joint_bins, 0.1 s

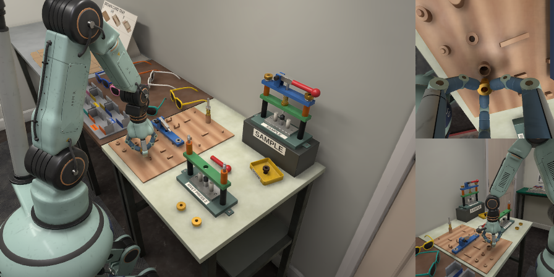R joints -22 8 137 -9 25 80, 271 120 27, 0 0 -100, 64 -77 0, 19, tips 0 -18 132, 15 9 132, -15 8 132. Torso joints 192. Base. Camera -127 -754 813, 50 61 -61, 78 -63 0

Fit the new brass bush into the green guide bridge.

128 120 127 130 136 122 7 128 128 128 128 128 128 128 128 128 128 128 128 128
